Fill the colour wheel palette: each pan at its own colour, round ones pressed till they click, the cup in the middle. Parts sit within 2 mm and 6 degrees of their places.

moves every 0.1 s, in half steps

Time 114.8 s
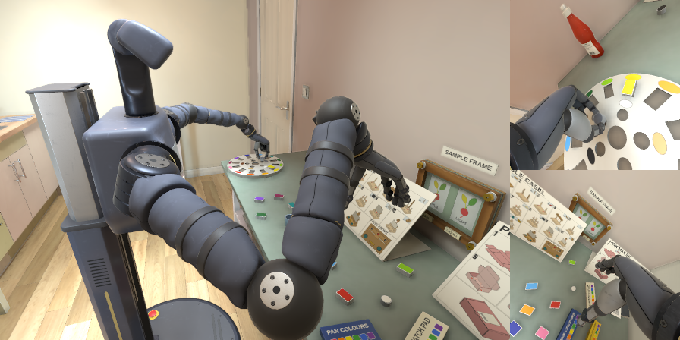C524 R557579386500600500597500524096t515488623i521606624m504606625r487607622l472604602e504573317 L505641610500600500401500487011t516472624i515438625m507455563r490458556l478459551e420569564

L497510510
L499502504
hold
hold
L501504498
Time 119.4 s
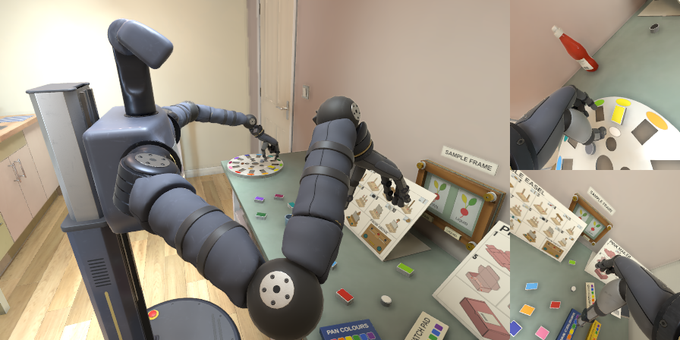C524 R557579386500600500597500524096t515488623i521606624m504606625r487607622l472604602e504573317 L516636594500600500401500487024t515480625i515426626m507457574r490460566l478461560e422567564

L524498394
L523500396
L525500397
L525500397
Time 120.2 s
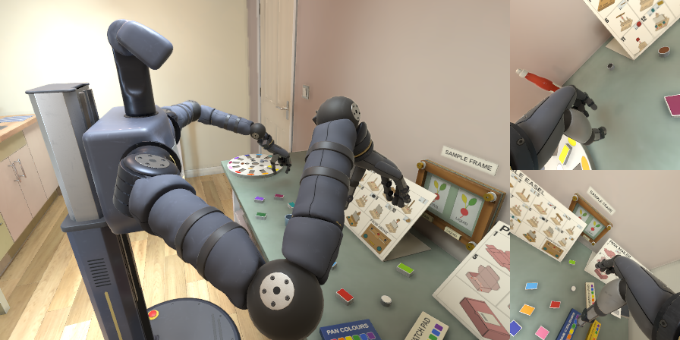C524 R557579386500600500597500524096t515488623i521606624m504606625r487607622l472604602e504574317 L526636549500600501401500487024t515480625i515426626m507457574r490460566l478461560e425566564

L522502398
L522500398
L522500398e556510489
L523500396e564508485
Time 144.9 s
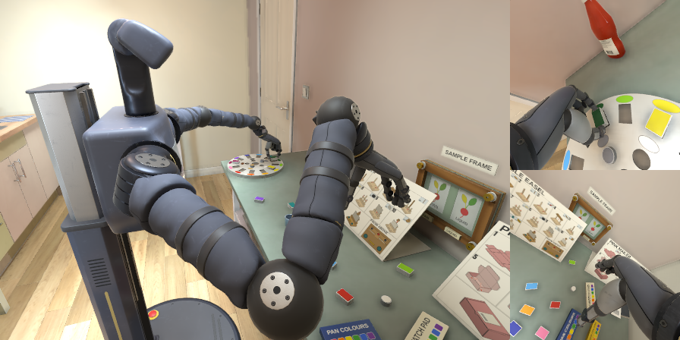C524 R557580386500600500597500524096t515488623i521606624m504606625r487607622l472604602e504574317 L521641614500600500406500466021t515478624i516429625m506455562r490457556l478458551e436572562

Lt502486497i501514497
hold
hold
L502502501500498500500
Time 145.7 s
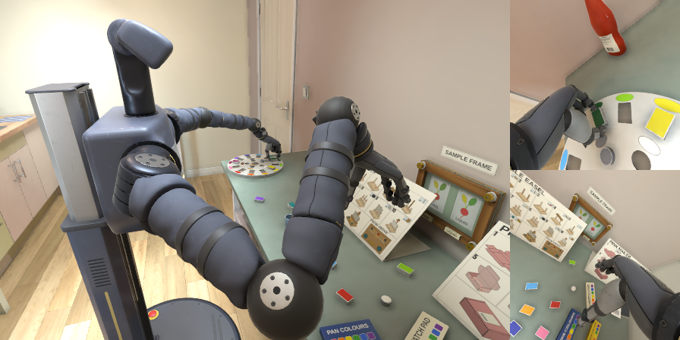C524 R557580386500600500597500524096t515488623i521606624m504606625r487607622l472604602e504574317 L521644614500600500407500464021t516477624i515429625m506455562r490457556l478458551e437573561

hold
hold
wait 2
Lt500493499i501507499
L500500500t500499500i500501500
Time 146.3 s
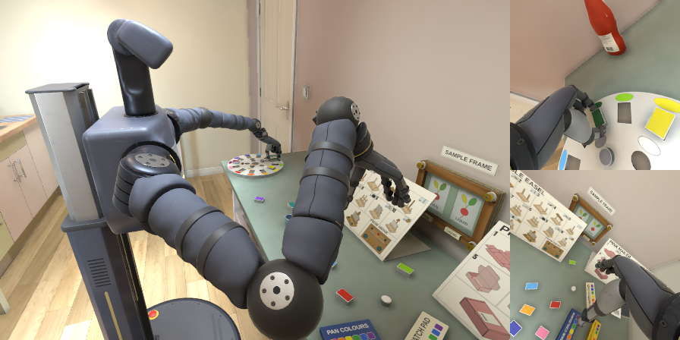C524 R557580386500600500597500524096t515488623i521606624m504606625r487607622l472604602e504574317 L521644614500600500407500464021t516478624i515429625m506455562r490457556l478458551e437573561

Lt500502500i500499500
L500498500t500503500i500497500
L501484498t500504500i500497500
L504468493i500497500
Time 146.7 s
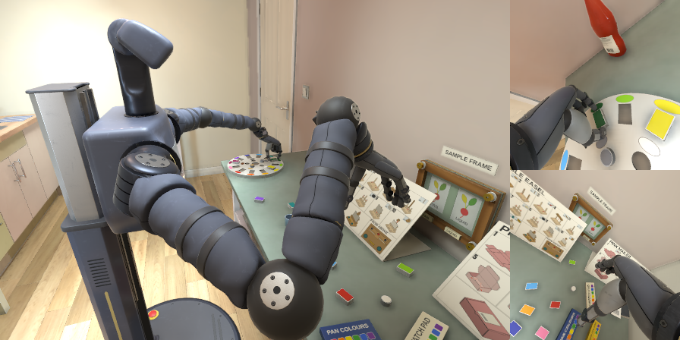C524 R557580386500600500597500524096t515488623i521606624m504606625r487607622l472604602e504574317 L521642614500600500407500464027t515482624i515425625m506455562r490457556l478458551e437573561

L514464475m500501505r500501502l500501503e488470505
L525470455m500501506r500502506
L538480434i500499500m500500506r500501504l501503504
L549490419m500500506r500503504l501501504
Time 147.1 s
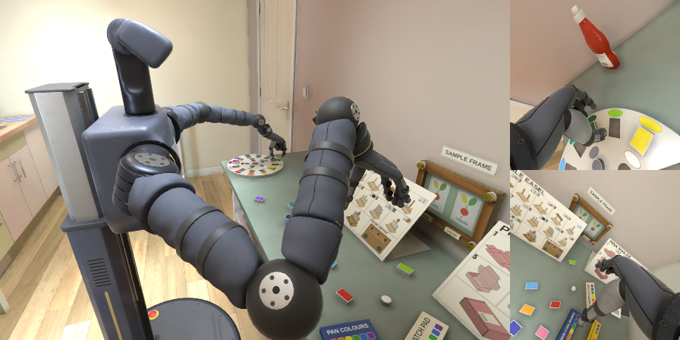C524 R557580386500600500597500524096t515488623i521606624m504606625r487607622l472604602e504573317 L526637605500600500407500464028t515483624i515424625m506456568r490459560l478460555e435568562

L554494412500498500500m500501505r500502504l501501504
L554498412m500501504l500499503
L554500410l500500502
L554500412r500499501e539492491
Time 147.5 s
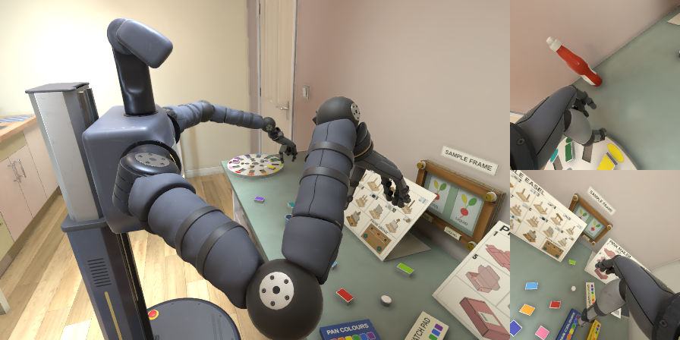C524 R557580386500600500597500524096t515488623i521606624m504606625r487607622l472604602e504573317 L539636583500600500407500464028t515483624i515423625m506457574r490461564l478461559e439566561

L554500412r500499501e544490489
L554498412r500499501
L554498410r500500501
L554500410500498500500
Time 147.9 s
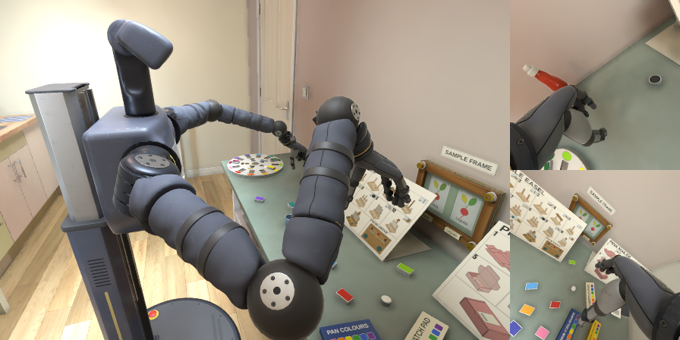C524 R557579386500600500597500524096t515488623i521606624m504606625r487607622l472604602e505574317 L550636564500600500407500463028t515483624i515423625m506457574r490460566l479461559e449565558

L554502412
L554502412e560498471
L554504412
L553508414
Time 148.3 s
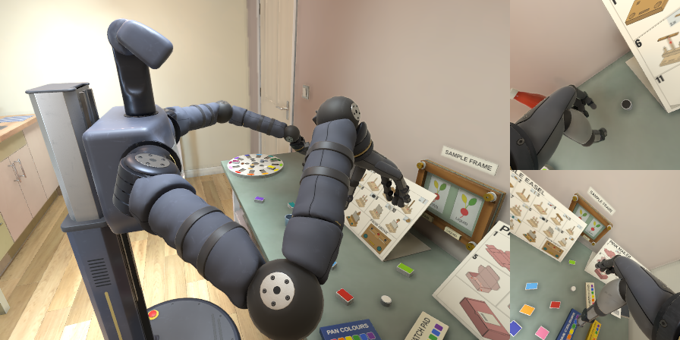C524 R557580386500600500597500524096t515488623i521606624m504606625r487607622l472604602e504574317 L562637545500600501407500463028t515483624i515423625m506457574r490460566l479461559e461565552

L543518426500498500500
L536524442
L523522461
L513520479
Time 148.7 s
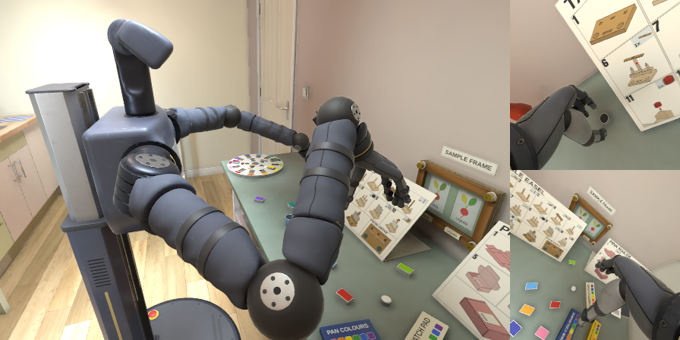C524 R557580386500600500597500524096t515488623i521606624m504606625r487607622l472604602e504574317 L568641534500600501408500462028t515483624i515423625m506457574r490460566l479461559e470569545

L506514494
L503510503
L501506504
L499504502
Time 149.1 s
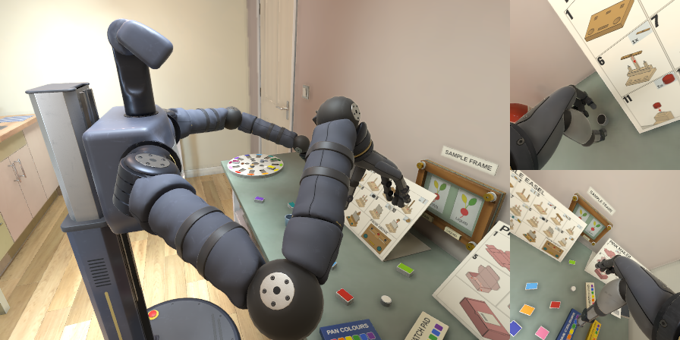C524 R557580386500600500597500524096t515488623i521606624m504606625r487607622l472604602e504574317 L569644534500600500408500462028t515483624i515423625m506457574r490460566l479461559e471570544

hold
hold
L500512500t500496500i501504500
L498526499t500495500i501505500e508506494
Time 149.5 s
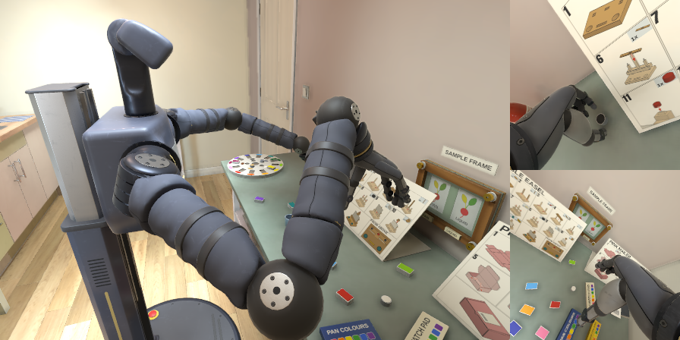C524 R557580386500600500597500524096t515488623i521606624m504606625r487607622l472604602e504574317 L569645534500600500408500462025t515481624i515425625m506457574r490460566l479461559e471571544

L498522499t500495500i500505500
L500508500t500496500i500505500
Lt500496500i500505500
L500500500t500496500i500505500
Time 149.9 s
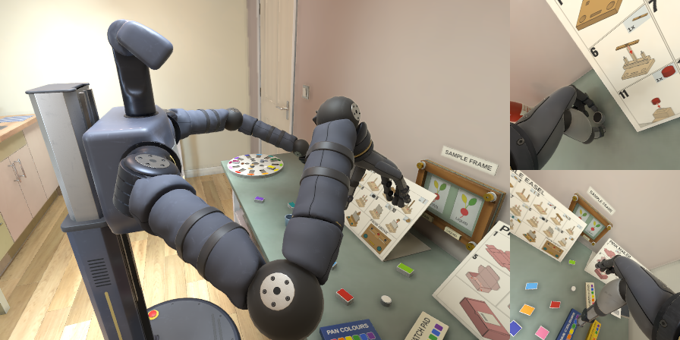C524 R557579386500600500597500524096t515488623i521606624m504606625r487607622l472604602e505574317 L569648534500600501408501462017t516476625i516431625m506457574r490460566l479461559e472571543

Lt500496500i500505500
Lt500495500i500505500
Lt500495500i500505500
Lt499495500i500505500
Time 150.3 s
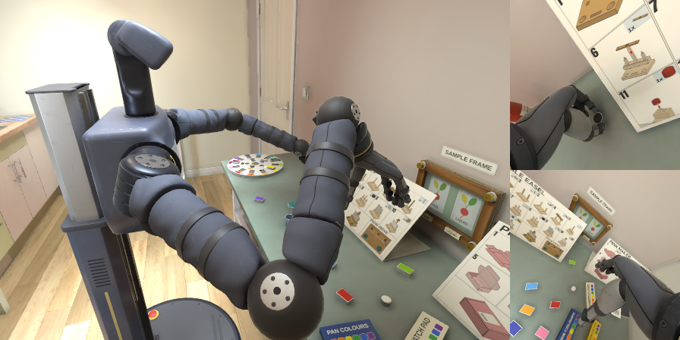C524 R557580386500600500597500524096t515488623i521606624m504606625r487607622l472604602e505574317 L569648534500600500408501462011t516472625i515436626m506457574r490460566l479461559e472571543

Lt500496499i500505499
L500498500t500491497i501510497m500500497r500499498l500500498
L497484503t501486495i502514494r500500497l501500497
L493466508i502513495m500500497r500500497
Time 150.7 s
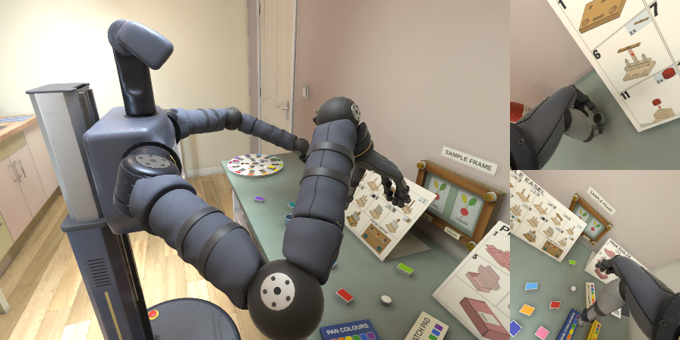C524 R557580386500600500597500524096t515488623i521606624m504606625r487607622l472604602e505574317 L568645535500600501408501462009t515471624i515438625m506456571r490460563l479461557e472571544

L479456520t502484496i503514496m500500497r500500497l501499497
L463458536i502514496m500500497r500500497
L443464559497500501500m500500497r500500497l500500498
L430474574i502515495m500500497r500500497l500500498
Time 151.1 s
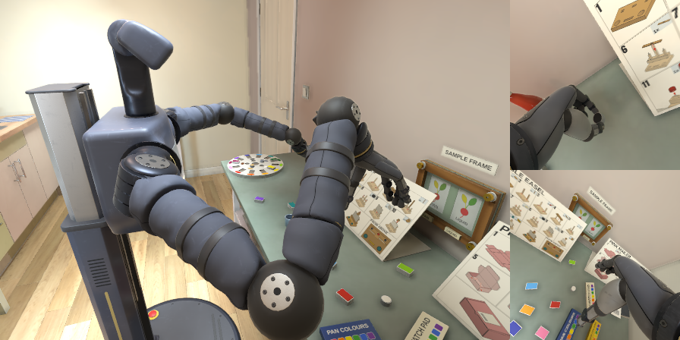C524 R557580385500600500597500524096t515488623i521606624m504606625r487607622l472604602e505574317 L561638542500600500408500462009t515470624i515437625m506456568r490460560l479460554e463567551

L424484580e418482545
L424494579500500500500m500500497r500499498l500499498e421486537
L424498579e423492532
L424500579e420496527
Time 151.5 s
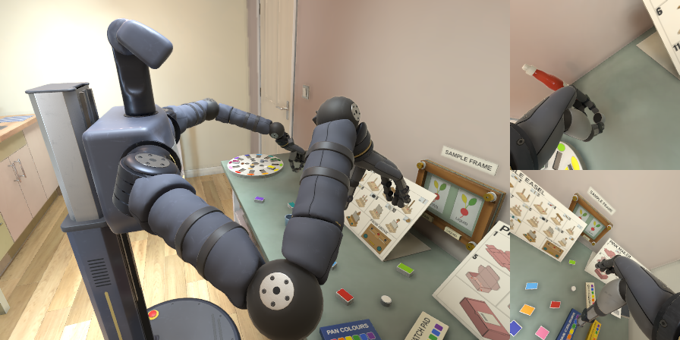C524 R557580386500600500597500524096t515488623i521606624m504606625r487607622l472604602e504574317 L543636561500600500408500462009t515470624i516437625m506456564r491459558l479459552e446564560

L424500580m500499498r499499499l500499499e424498522
L424500579e429494517
L424500579e429494513
L424500579r500499499
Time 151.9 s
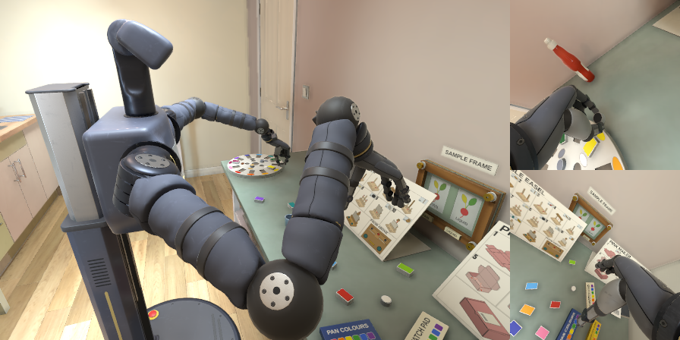C524 R557580386500600500597500524096t515488623i521606624m504606625r487607622l472604602e504574317 L527636579500600500408500462009t515470624i516437625m506455563r490458557l478458551e430563564

L424500580
L424498580
L424500579
L424502579
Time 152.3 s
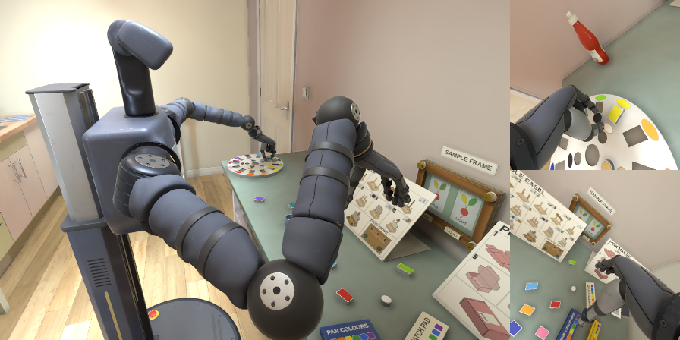C524 R557579386500600500597500524096t515488623i521606624m504606625r487607622l472604602e505574317 L511636596500600500408500462009t515470624i516437625m506455563r490458556l478458551e417563564

L424504579
L427508577
L436516568
L449522553
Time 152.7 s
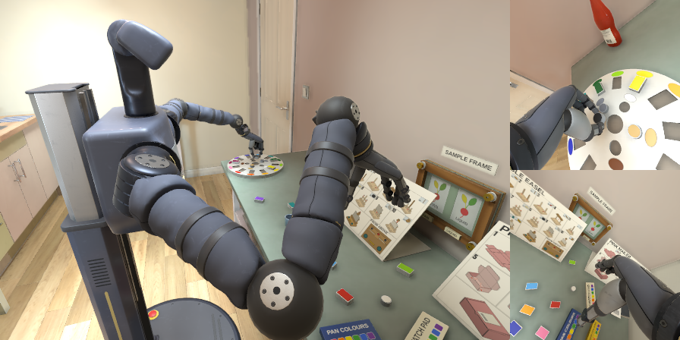C524 R557579386500600500597500524096t515488623i521606624m504606625r487607622l472604602e505574317 L496638611500600500408500462009t515470624i516437625m506455563r490458556l478458551e410564564

L468522534
L481518519
L491512508
hold
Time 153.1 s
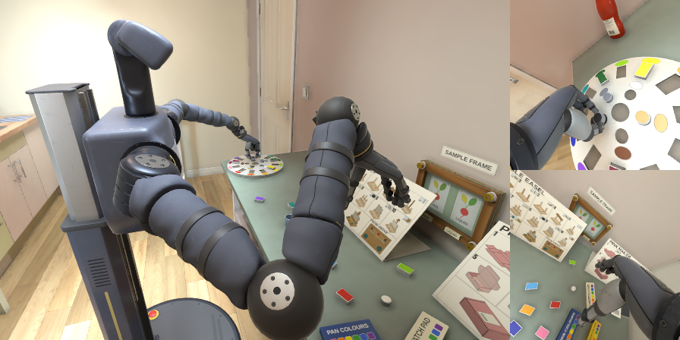C524 R557580386500600500597500524096t515488623i521606624m504606625r487607622l472604602e505574317 L493642615500600500408500462009t515470624i516437625m506455563r490458556l478458551e410565564

hold
hold
L503502499
L503506499
L501510498
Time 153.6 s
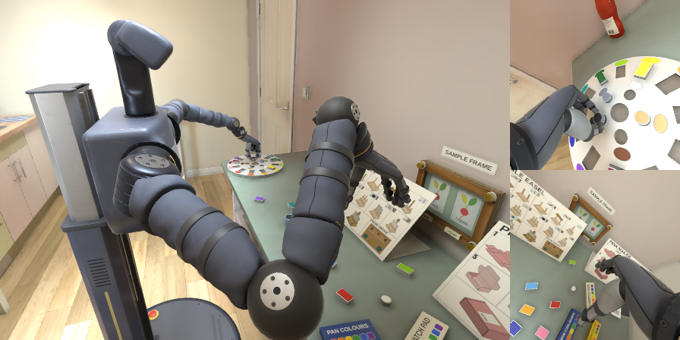C524 R557580386500600500597500524096t515488623i521606624m504606625r487607622l472604602e505574317 L493642615500600500408500462009t515470624i516437625m506455563r490458556l478458551e411565564

L500512500
L500508500
hold
Lt503485496r500499499
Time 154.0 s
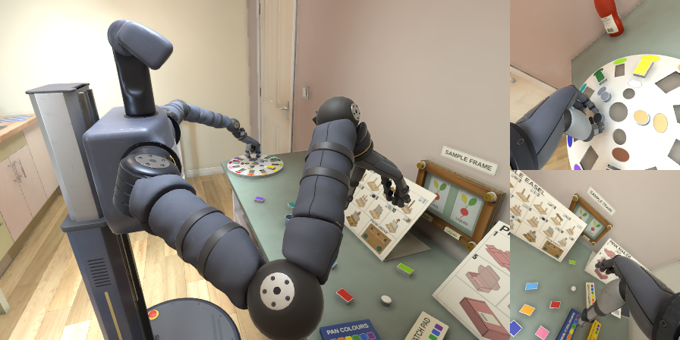C524 R557580386500600500597500524096t515488623i521606624m504606625r487607622l472604602e505574317 L493644615500600500408500462009t515470624i516437625m506455563r490458556l478458551e411565564

hold
hold
Lt501492498i501507498
Lt499500500i500501500
